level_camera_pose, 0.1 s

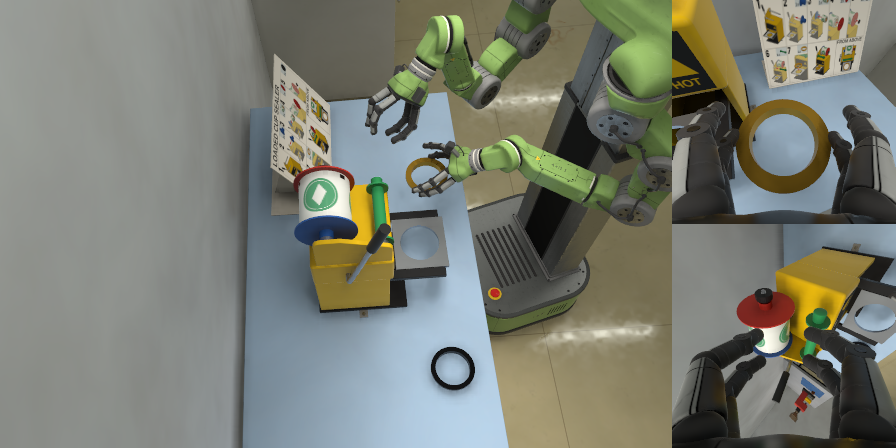R 28 1173 892, -56 68 -47, 76 65 4, 44, tips 18 -30 146, 18 30 147, -18 30 147, -18 -30 147. L 145 1436 946, -79 57 21, 26 0 97, 126, tips 18 74 147, 18 -74 147, -18 -63 149, -18 63 149. Base. Camera 1667, -6 87 48, 100 7 0
R507793473444568453576565504044t500500500i500500500m500500500r500500500 L536859486421557521526500597126t500500500i500500500m500500500r500500500 B500500500

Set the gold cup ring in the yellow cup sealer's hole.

Rt500501499 L537858476418557507510501600126m500521503r500478503
